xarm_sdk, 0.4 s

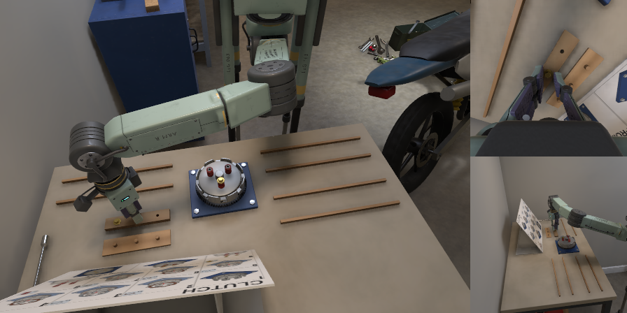R 737 -318 43, -1 0 -100, 73 68 0, 19. Base. Camera 1059 -29 661, -63 -7 -77, -7 100 -4
arm.set_servo_cartesian([736.6, -318.2, 42.6, -179.7, -0.3, 133.2])
arm.set_gripper_position(137)
base.move(0.0, 0.0, 0.0)

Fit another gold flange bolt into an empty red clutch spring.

arm.set_servo_cartesian([737.0, -318.4, 31.8, -179.8, -0.2, 132.5])
base.move(-0.2, 0.1, 0.0)
